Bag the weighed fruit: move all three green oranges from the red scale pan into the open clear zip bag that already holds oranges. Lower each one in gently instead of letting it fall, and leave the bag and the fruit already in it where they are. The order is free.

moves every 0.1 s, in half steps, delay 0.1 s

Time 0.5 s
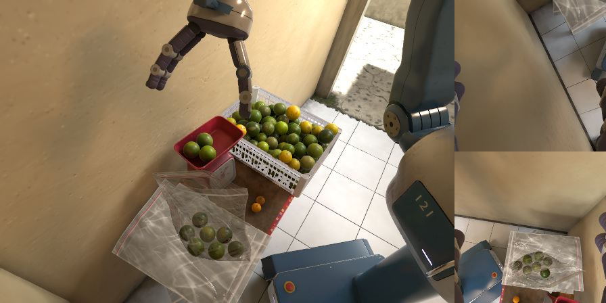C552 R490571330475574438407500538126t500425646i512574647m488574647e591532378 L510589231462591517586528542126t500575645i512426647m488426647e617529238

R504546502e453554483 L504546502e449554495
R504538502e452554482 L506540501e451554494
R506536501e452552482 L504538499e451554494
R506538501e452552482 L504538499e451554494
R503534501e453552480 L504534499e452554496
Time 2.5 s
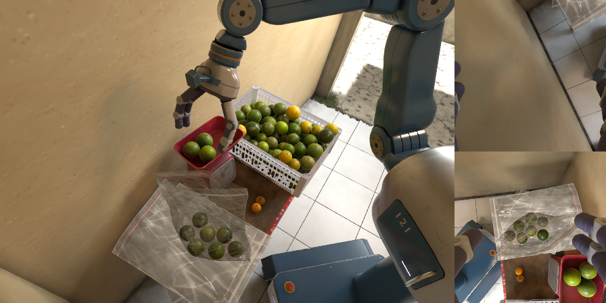C552 R489610347473590465423502563086t500445646i512548647m488548647e590551381 L510606231462591517586528542126t500575645i512426647m488426647e617548238

R499568553524528489500t500508500i500495500m500495500
R500566555525530491500t500509500i500496500m500496500
R502566561527530494500t500509500
R502562561528528498500t500505499i500493499m500493499
R502562561527528501500t500501500i500499500m500499500
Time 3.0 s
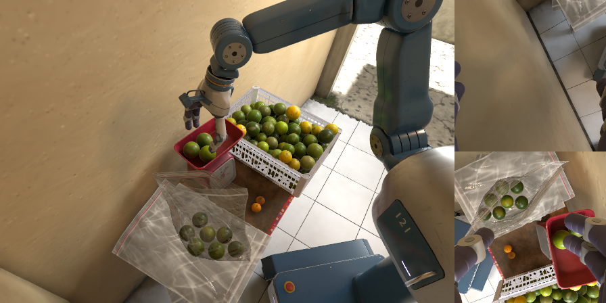C552 R488629362476597493442492581066t500457646i512540647m488540647e585553382 L510606231462591517586528542126t500575645i512426647m488426647e617548238

R504562560526528502500t500507499i500496499m500496499
R505562562527528504500t500501500i500503500m500503500
R502566561528526510500
R499568556527522516500
R497576550524520522500t500499500
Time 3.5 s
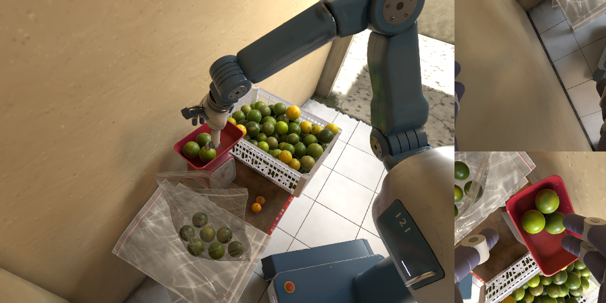C552 R487647379472593522465468588063t500459645i512539646m488539646e580556384 L510606231462591517586528542126t500575645i512426647m488426647e617548238

R495582544521516524500
R496590534515510519500
R497586524509506511500
R498570516
R501548509
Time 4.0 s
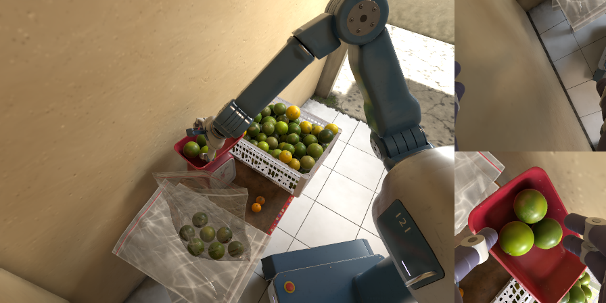C552 R484669388462584538480452585064t500459645i512540646m488540646e569563387 L510606231462591517586528542126t500575645i512426647m488426647e617548238

R504522507
R508504504
R507498503
hold
hold
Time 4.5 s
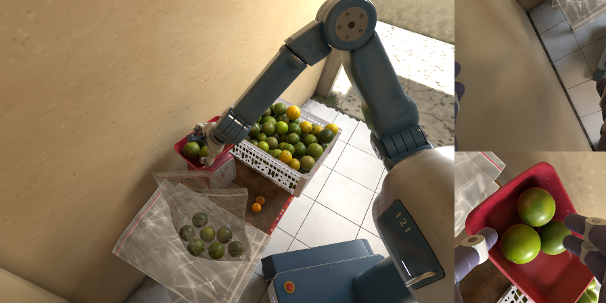C552 R484674388462584538480452585064t500459645i512540646m488540646e565566387 L510606231462591517586528542126t500575645i512426647m488426647e617548238

hold
R508498504
R509496506
hold
hold
hold
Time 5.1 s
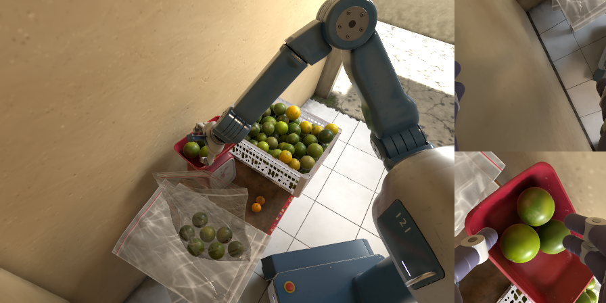C552 R484673388462584538480452585064t500459645i512540646m488540646e565566387 L510606231462591517586528542126t500575645i512426647m488426647e617548238

R501510509
R494520516
R487534523
R483544528
R483544528
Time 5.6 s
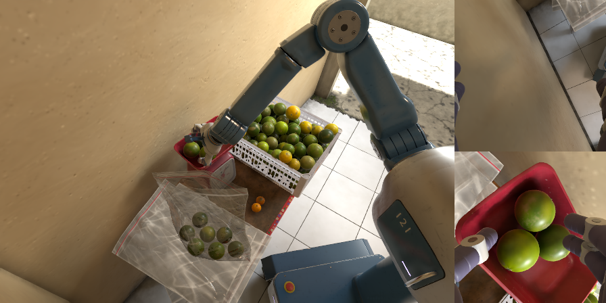C552 R482678391462584538480452585064t500459645i512540646m488540646e562570389 L510606231462591517586528542126t500575645i512426647m488426647e617548238

R485540524
R490534521
R496524515t500505500i500495500m500495500
R501514512
R504506507t500505500i500495500m500495500
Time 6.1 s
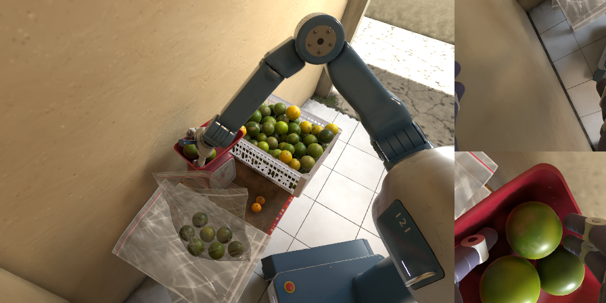C552 R477688396462584538480452585063t500460645i512539646m488539646e555578390 L510606231462591517586528542126t500575645i512426647m488426647e617548238

Rt500505500i500500501m500495500
Rt500505500i500501500m500499500
Rt500505500m500501500
Rt500502500i500496500m500497500
Rt500505499i500492499m500492499
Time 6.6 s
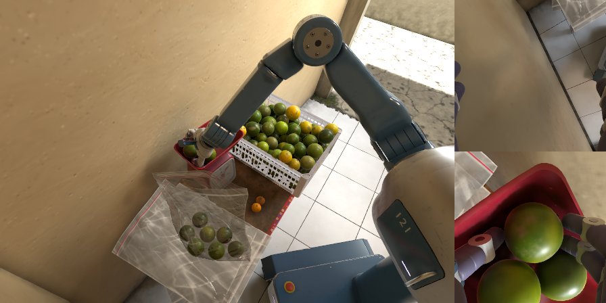C552 R476689396462584538480452585053t500467645i512538647m488537646e554578390 L510606231462591517586528542126t500575645i512426647m488426647e617548238

Rt500509498i500489499m500489499
R506500506
Rt500511498i500490499m500490499
hold
hold
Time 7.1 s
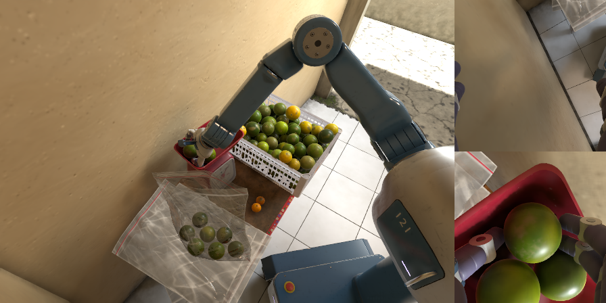C552 R476689397462584538480452585050t500467645i512535647m488534646e554578390 L510606231462591517586528542126t500575645i512426647m488426647e617548238

hold
hold
hold
R510482501
R514462496500498500500
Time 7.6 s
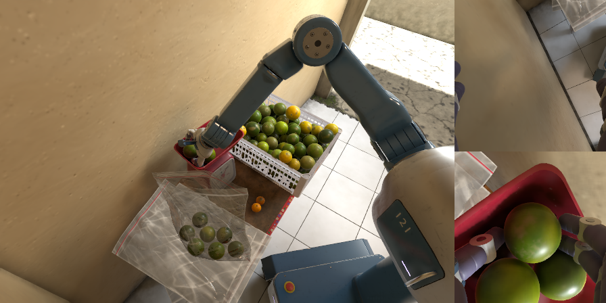C552 R476689397462584538480452585049t500468645i512535647m488533647e554578390 L510606231462591517586528542126t500575645i512426647m488426647e617548238

R517434486499494498500
R522416478497488495500
R522416468493476493500
R521424462491468489500
R518430459490466488500
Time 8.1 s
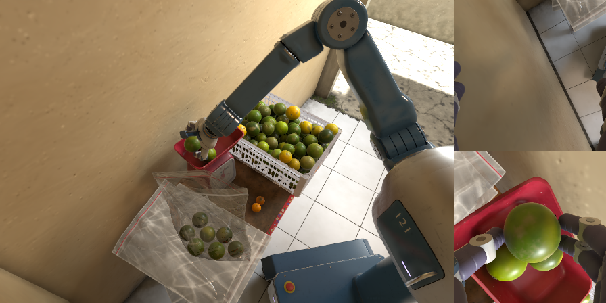C552 R479672391460586531469455584049t500467645i512535647m488533647e565569393 L510606231462591517586528542126t500575645i512426647m488426647e616548238

R517434457490464488500
R518440455490464488500
R518448452490464488500
R518462452488464489500
R516474451488464489500
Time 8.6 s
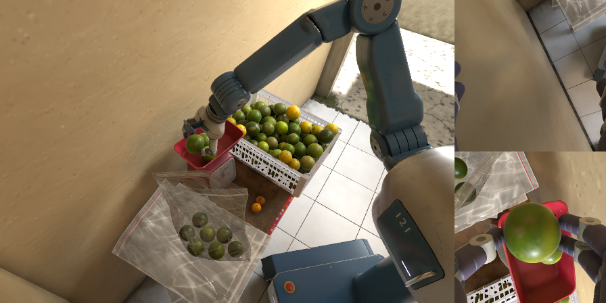C552 R482656377463592510439468572049t500467645i512535647m488533647e576561392 L510606231462591517586528542126t500575645i512426647m488426647e616548238

R516484448490464488500
R518492447490464488500
R518496447488464489500
R517500453491468489500
R511500466493476493500
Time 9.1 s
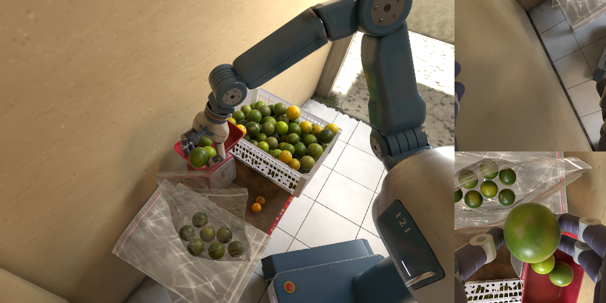C552 R486652362474596490415482549049t500467645i512535647m488533647e577558386 L510606231462591517586528542126t500575645i512426647m488426647e617548238

R509500477494484494500
R507498488
R506496498497498499500
hold
R505498504
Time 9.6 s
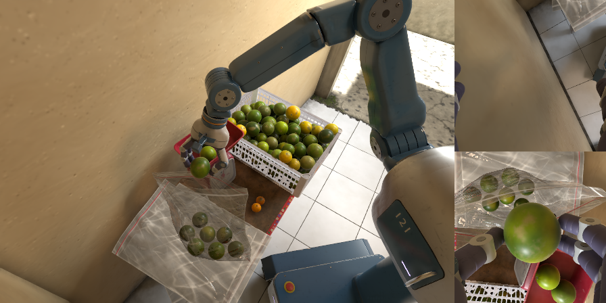C552 R487652355480596483408487538049t500467645i512535647m488533647e575558383 L510606231462591517586528542126t500575645i512426647m488426647e617548238

hold
hold
R499512503
R494526502
R491542497
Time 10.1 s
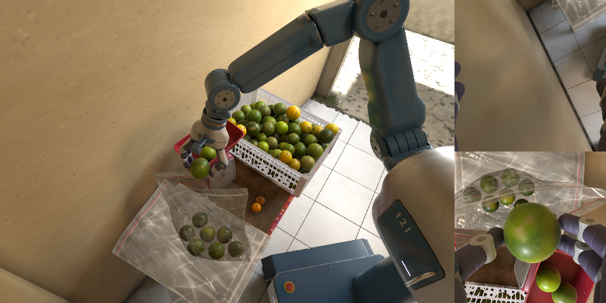C552 R487654355480596482408488538049t500467645i512535647m488533647e574559383 L510606231462591517586528542126t500575645i512426647m488426647e617548238

R491552494
R497556492
R503554491500504500500
R506544491498522497500
R507534493493542493500
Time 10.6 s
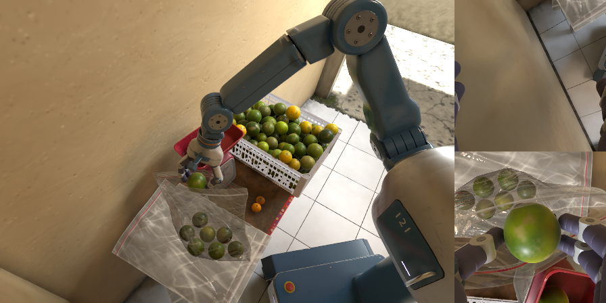C552 R485669352480596483410489541049t500467645i512535647m488533647e565563379 L510606231462591517586528542126t500575645i512426647m488426647e617548238

R506528494486562490500t500512497i500491498m500491498
R505526497483580485500
R505524497482590483500
R505524497480596484500
R505522497480596484500
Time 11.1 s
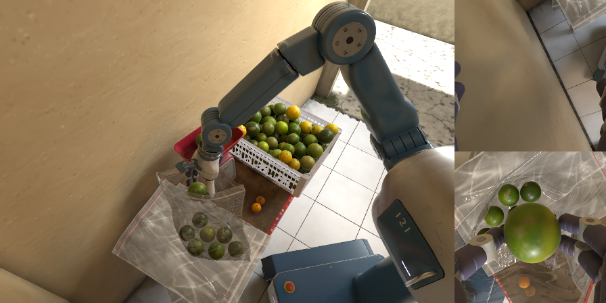C552 R485677350480596483456507590049t500468645i512534646m488533646e561566376 L510606231462591517586528542126t500575645i512426647m488426647e617548238

R505522497482590483500
R505526497484578487500
R507530496487564487500
R512530492492538484500
R518528491493512478500
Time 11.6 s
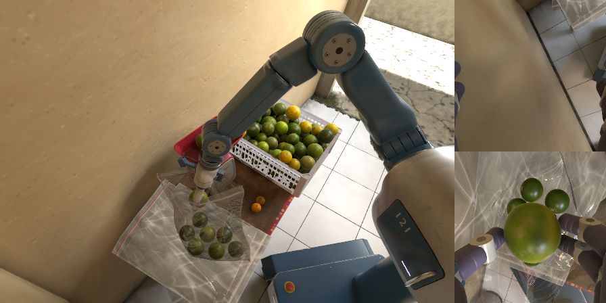C552 R485685348481597482527523593049t500468645i512534646m488533646e557569373 L510606231462591517586528542126t500575645i512426647m488426647e617548238

R524534486491500472500
R528540484491500468500
R530554480491498468500
R528564477490498471500
R527570475492498477500
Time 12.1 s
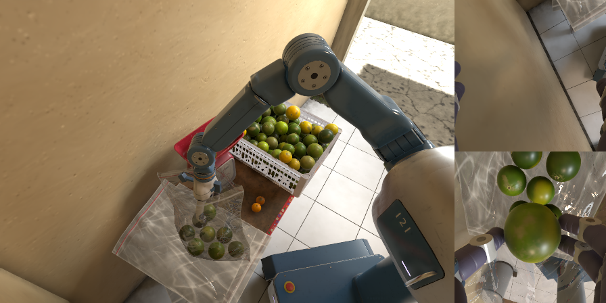C552 R492698343508596475535521591049t500468645i512535646m488533646e547579368 L510606231462591517586528542126t500575645i512426647m488426647e617548238

R523572477495496482500
R520566480496496486500
R519560482496498491500
R516542487
R512528492
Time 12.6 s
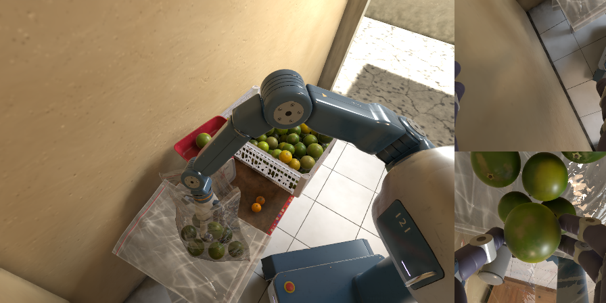C552 R497716337523593471535520591049t500468645i512535646m488533646e538595361 L510606231462591517586528542126t500575645i512426647m488426647e617548238

R508512497
hold
R503496501
hold
hold
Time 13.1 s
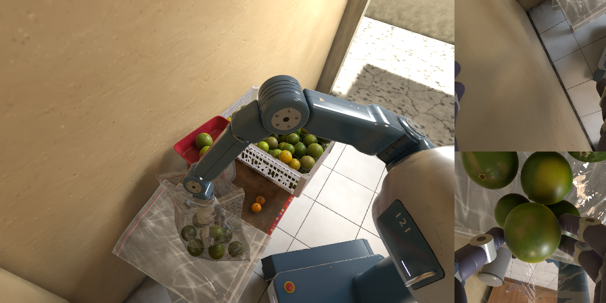C552 R498719336522593471535520591049t500468645i512535646m488533646e537598360 L510606231462591517586528542126t500575645i512426647m488426647e617548238

hold
hold
R503496501
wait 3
R504500499t500509498i500493499m500493499
R503502498t500507498i500494499m500494499
R504502499t500506499i500495499m500495499
R504502499t500505500i500496500m500496500
Rm500497500
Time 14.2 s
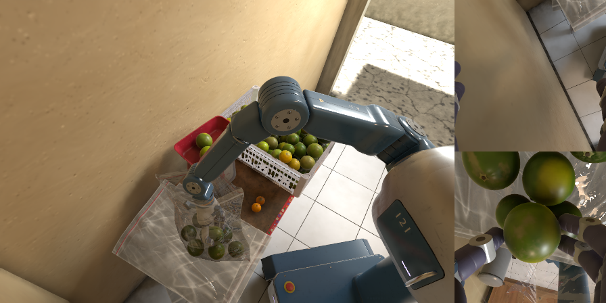C552 R498719335522593471535520591050t500467645i512535646m488533646e537599360 L510606231462591517586528542126t500575645i512426647m488426647e617548238

Ri500497500
Rt500504499
hold
Rm500497499
hold
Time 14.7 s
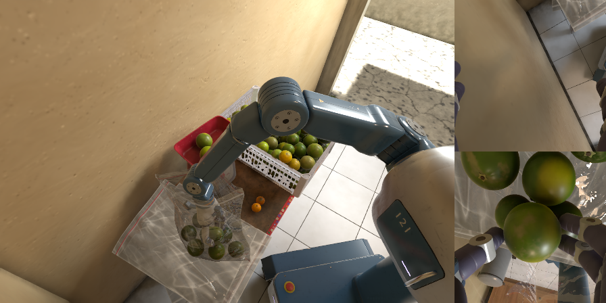C552 R498720335522593471535520591051t500466646i512535647m488534647e537599359 L510606231462591517586528542126t500575645i512426647m488426647e617548238

hold
Ri500497500m500497500
hold
Rt500504500
Rt500501500i500499500m500499500
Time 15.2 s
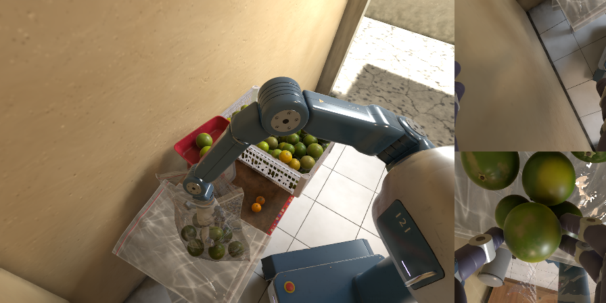C552 R498720335522593471535520591051t500467646i512536647m488534647e537599359 L510606231462591517586528542126t500575645i512426647m488426647e617548238

Rt500496500i500502500m500503500
Rt500493500i500504500m500506500
Rt500492500i500504500m500506500
Rt500495500
Rm500502500
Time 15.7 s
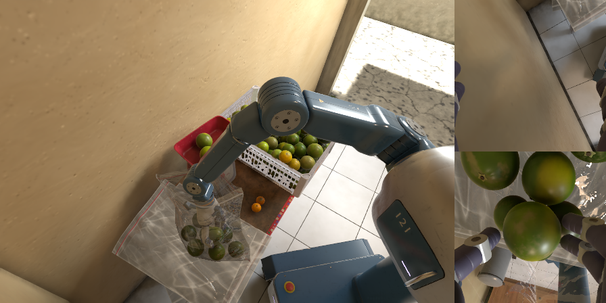C552 R498720335522593471535520591061t500460646i512539647m488539647e537599359 L510606231462591517586528542126t500575645i512426647m488426647e617548238

hold
hold
hold
hold
hold
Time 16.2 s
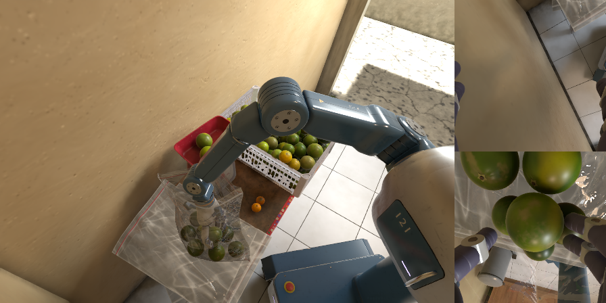C552 R498720335522593471535520591065t500458646i512541647m488541647e537599359 L510606231462591517586528542126t500575645i512426647m488426647e617548238

hold
hold
hold
hold
hold
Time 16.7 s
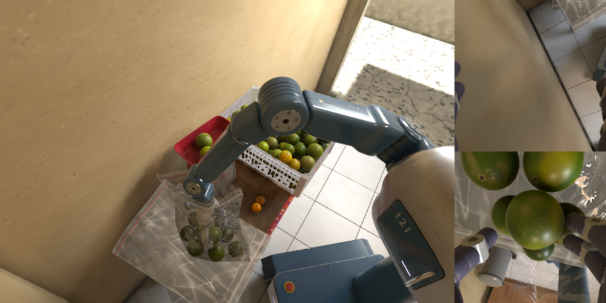C552 R498720335522593471535520591065t500458646i512541647m488541647e537599359 L510606231462591517586528542126t500575645i512426647m488426647e617548238

hold
hold
hold
hold
hold
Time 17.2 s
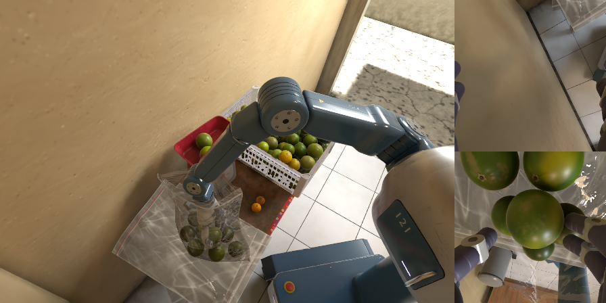C552 R498720335522593471535520591065t500458646i512541647m488541647e537599359 L510606231462591517586528542126t500575645i512426647m488426647e617548238

hold
hold
hold
R496492508501506497500
R487488516502512496500t500505500i500495500m500495500
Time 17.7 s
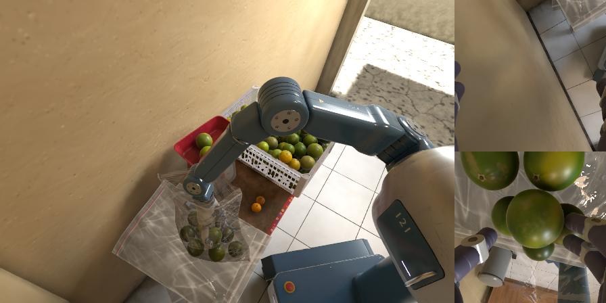C552 R498720335522593471535520591065t500458646i512541647m488541647e537599359 L510606231462591517586528542126t500575645i512426647m488426647e617548238

R478490524505520497500
R471498529507526496500t500505500i500495500m500495500
R469508530507528496500t500501500i500499500m500499500
R471514529507528496500t500504499i500496499m500497499
R476520525507526496500t500503500m500497500
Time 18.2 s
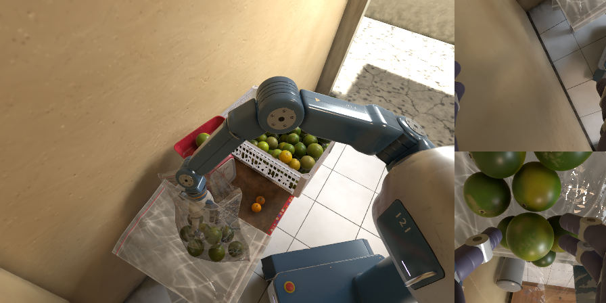C552 R491719341521593470553515584056t500463646i512536647m488536647e535602364 L510606231462591517586528542126t500575645i512426647m488426647e617548238

R483520518506520498500t500504499
R494520509504512499500t500507499i500495499m500495499
R504520499502506499500t500509498i500493499m500493499
R507520496t500498500i500501500m500500501
R507516496t500495501i500503501m500502501
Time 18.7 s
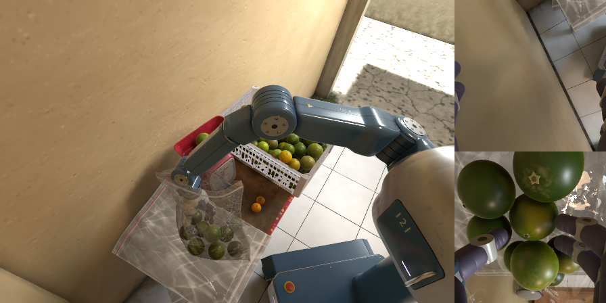C552 R486725345519594471566510575042t500471644i512530646m488530646e534609365 L510606231462591517586528542126t500575645i512426647m488426647e617548238

R505508497i500504501
Ri500502501
Rm500501500
Rt500498501
L503500501
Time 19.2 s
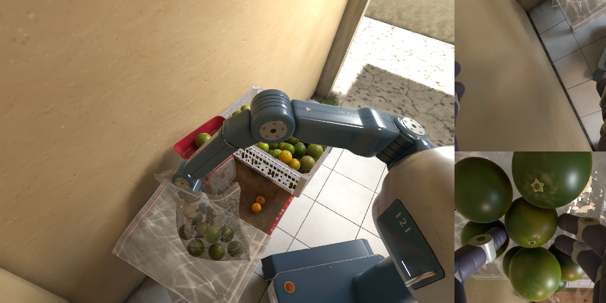C552 R487728344519594471566509575048t500468645i512534647m488532647e533611364 L510606231462591517586528542126t500575645i512426647m488426647e617548238

Rt500497501i500499500
hold
Rt500497500
hold
Rt500497500i500498500
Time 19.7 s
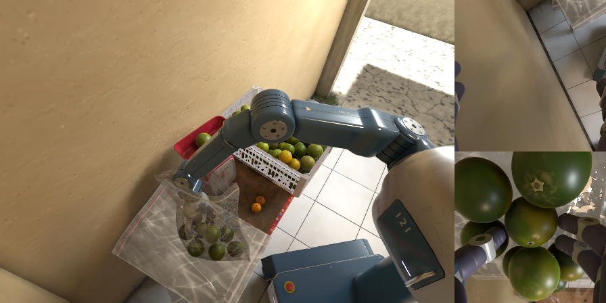C552 R487728344519594471566510575049t500467646i512534647m488532647e533611364 L510607231462591517586528542126t500575645i512426647m488426647e616548238

Ri500498499
hold
hold
hold
hold
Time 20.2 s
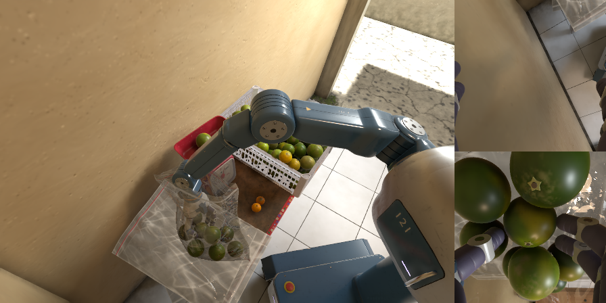C552 R487728344519594471566510575049t500466645i512532646m488532647e533611364 L510607231462591517586528542126t500575645i512426647m488426647e616548238

hold
hold
hold
Ri500500501
hold
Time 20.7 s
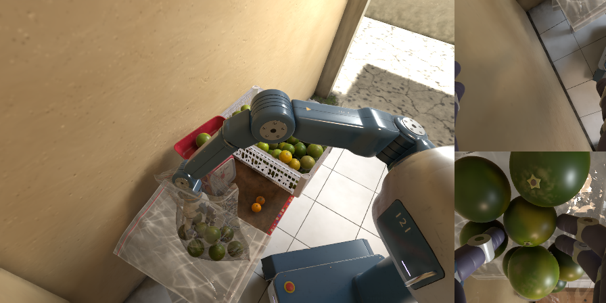C552 R487728344519594471566510575049t500466645i512532646m488532647e533611364 L510607231462591517586528542126t500575645i512426647m488426647e616548238

hold
Rt500499500
Ri500499500
Rt500498501i500500499m500502500
R502488503t500497501i500501500
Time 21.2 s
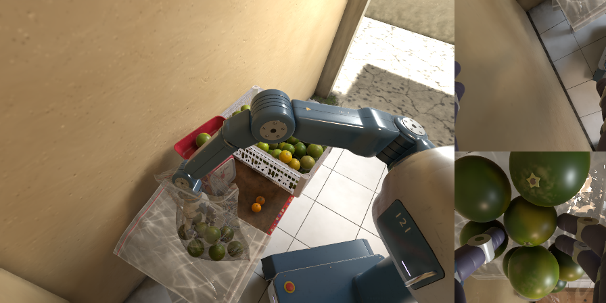C552 R487728344519594471566510575050t500466645i512533647m488532647e533611364 L510607231462591517586528542126t500575645i512426647m488426647e616548238

R500474507i500501500
R501464509501498502500t500489500i500508500m500508500 L506498501
R504462507499492503500t500493499i500508500
R510468501499484506500
R521480491499476510500
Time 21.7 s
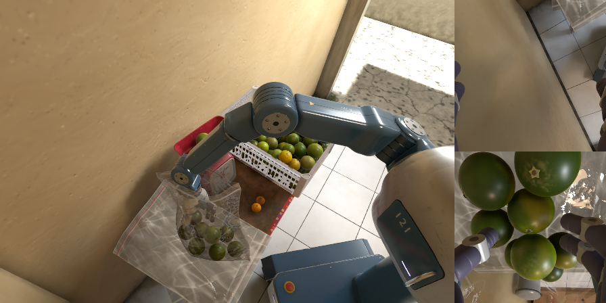C552 R486722345518594472564510576064t500458646i512539647m488539647e535606365 L510607231462591517586528542126t500575645i512426647m488426647e617548238

R526490485501470512500
R528494481500466514500
R530494480499466513500t500501500
R528494481499468513500
R522494486499474510500
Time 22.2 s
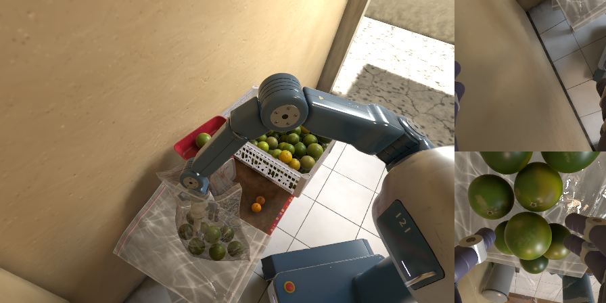C552 R492719341515596476538516591067t500457645i512541647m488541647e537598362 L510607231462591517586528542126t500575645i512426647m488426647e617548238

R516496492500482507500
R511496495501490504500
hold
hold
hold
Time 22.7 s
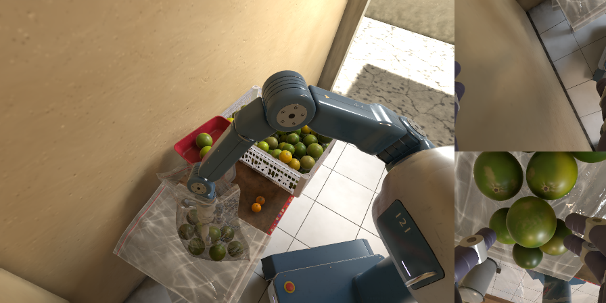C552 R495718338513597479523518596066t500458645i512541647m488541647e538594359 L510607231462591517586528542126t500575645i512426647m488426647e617548238

hold
R506500501
R504508499
R505516497
R505520497
R505520497498500501500
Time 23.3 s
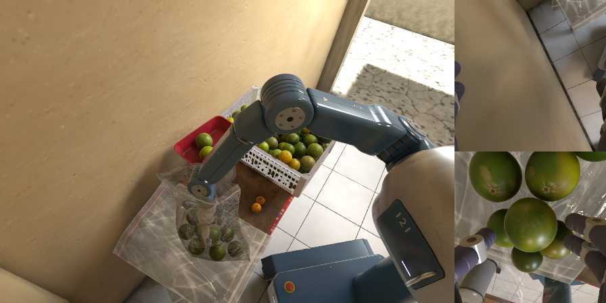C552 R496721338513597479523518596066t500458645i512541647m488541647e538596358 L510607231462591517586528542126t500575645i512426647m488426647e617548238

R503512498
R503502501
hold
Rt500505500i500495500m500495500
hold
Rt500505500i500495500m500495500
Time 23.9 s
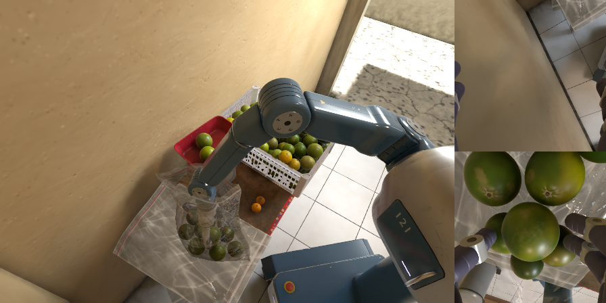C552 R496723337513597478523519595065t500458645i512541647m488540647e537598358 L510607231462591517586528542126t500575645i512426647m488426647e617548238

Rt500505500i500495500m500495500
Rt500505500i500495500m500495500
Rt500505500i500495500m500495500
Rt500501500i500499500m500499500
Rt500504499i500496499m500497499
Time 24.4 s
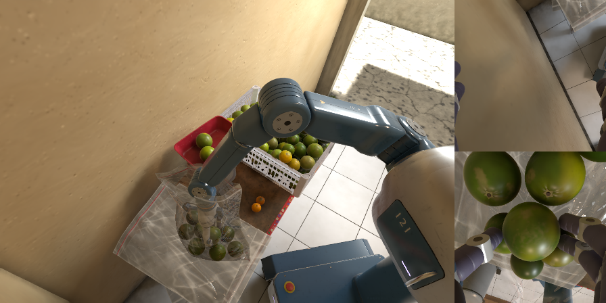C552 R496723337513597478523519595053t500464646i512535647m488534647e537598358 L510607231462591517586528542126t500575645i512426647m488426647e617548238

Rt500509498i500493498m500493498
Rt500512497i500491498m500491498
hold
Rt500512498i500491499m500491499
hold
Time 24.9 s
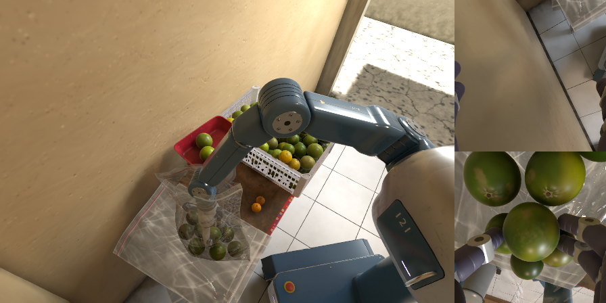C552 R496723337513597478523519595050t500466645i512534646m488532646e537598358 L510607231462591517586528542126t500575645i512426647m488426647e617548238

hold
hold
hold
R503484501
R499470503
R494462506501500502500
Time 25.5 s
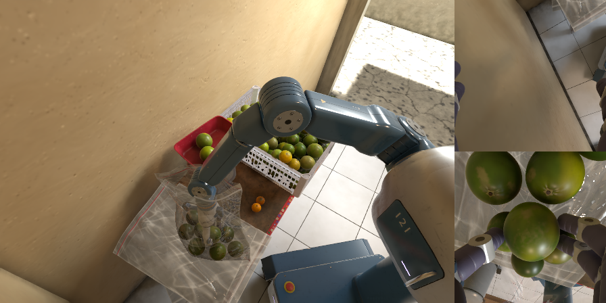C552 R495722337513597478523519595049t500467645i512533647m488532647e537597358 L510607231462591517586528542126t500575645i512426647m488426647e617548238

R491462511503504505500
R479470516509508511500
R471486522512510514500
R468498524512510514500
R469502525508508512500
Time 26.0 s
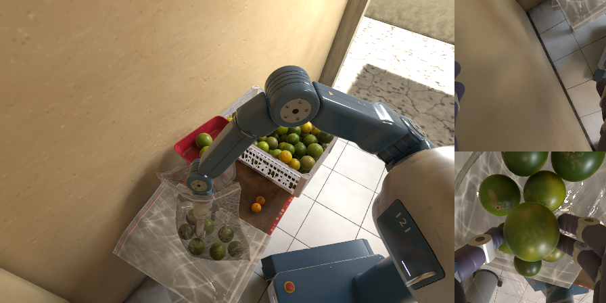C552 R489715341504599484527515595049t500467645i512533647m488532647e540592359 L510607231462591517586528542126t500575645i512426647m488426647e617548238

R476504521504506507500
R484504515
R494500509
R499498503501500502500
hold
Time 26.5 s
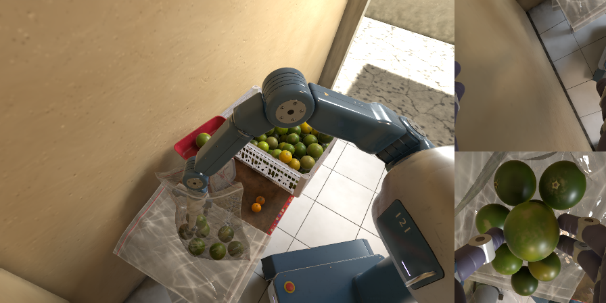C552 R483717345500599487530513594049t500467645i512533647m488532647e538594361 L510607231462591517586528542126t500575645i512426647m488426647e617548238

R506496501
hold
hold
R504500502
R505504504
